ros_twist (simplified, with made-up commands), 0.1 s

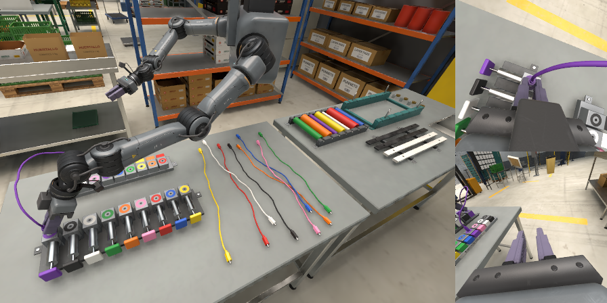R 672 36 170, 73 60 -33, 64 -77 1, 24. L 689 668 88, 50 29 -82, 50 -87 0, 14. Base. Camera 274 1046 678, -14 -75 -65, -99 13 7

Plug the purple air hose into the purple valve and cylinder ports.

right_twist: {linear: {x: 0.000, y: 0.000, z: 0.000}, angular: {x: 0.00, y: 0.00, z: 0.00}}
right_gripper: {position: 0.024}
left_twist: {linear: {x: -0.018, y: -0.011, z: -0.040}, angular: {x: 0.00, y: 0.00, z: 0.00}}
left_gripper: {position: 0.000}
cmd_vel: {linear: {x: 0.000, y: 0.000}, angular: {z: 0.00}}
